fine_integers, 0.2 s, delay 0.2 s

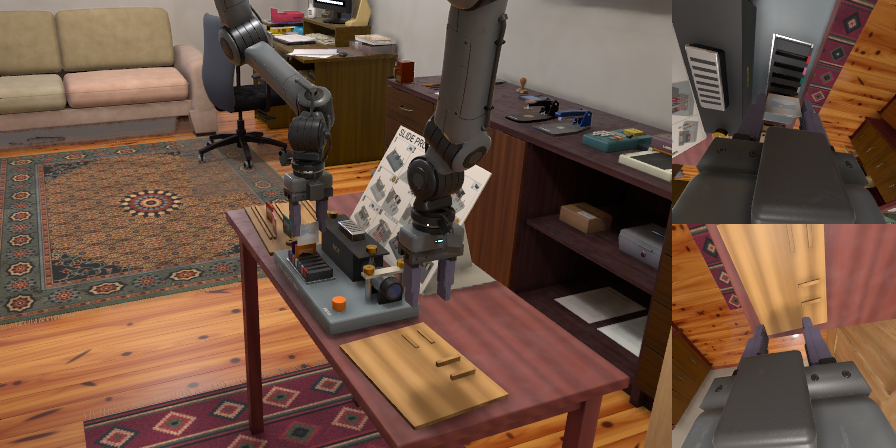R 129 -421 172, 0 -1 -100, 99 -17 0, 50. L 148 2 136, 0 0 -100, -99 13 0, 49. Base. Camera -540 -1175 718, 50 77 -39, 84 -54 1
12948,-42077,17215,24015,20185,-50,5049,14765,215,13553,-20694,23606,68,4930,0,0,0

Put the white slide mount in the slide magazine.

12906,-42076,17220,24020,20166,-36,5049,14733,47,12122,-20291,23902,-42,4639,-4,-11,0
